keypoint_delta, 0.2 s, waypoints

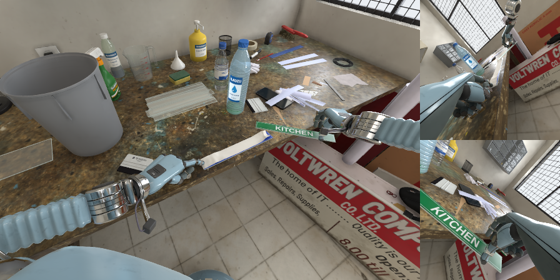R 425 504 491, 1 100 3, 21 -3 98, 52, tips 16 55 128, 26 124 128, 7 124 127, -9 64 72, -21 61 63. L -86 521 296, 9 99 14, -59 16 -79, 0, tips 34 -119 86, 32 -167 127, 6 -62 69, -10 -58 63, -22 -58 57. Head 17 49. Camera 1435, 0 75 66, 100 0 0

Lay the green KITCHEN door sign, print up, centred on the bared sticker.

R484502487519504525520492514t500499500i500500500m500500500r500500500l501500500 L500500500498502496503500503t500500500i500500499m500500500r500500500l501500500 E501500
